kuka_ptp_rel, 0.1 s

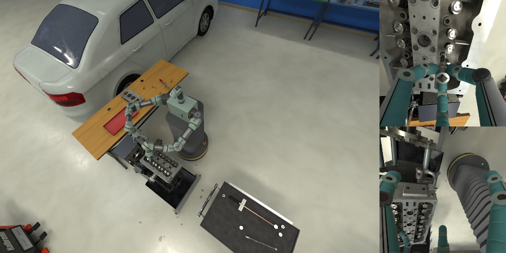R joints 97 42 -86 91 147 -124 -70, 507 -226 1032, -12 8 -99, -96 25 14, 142, tips 0 -82 146, 71 41 147, -71 41 147. L joints 79 3 -62 67 108 -133 -40, 613 -2 980, 16 0 -99, 80 59 14, 17, tips 0 16 146, 14 -8 146, -15 -9 146. Torso joints 361. Base. Camera 748 730 2515, -36 -34 -87, -57 82 -9

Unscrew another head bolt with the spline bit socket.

L: PTP_REL {A1 -0.46, A2 0.05, A3 0.79, A4 0.37, A5 -0.55, A6 -0.19, A7 1.76}
L: GRIP(1.9)
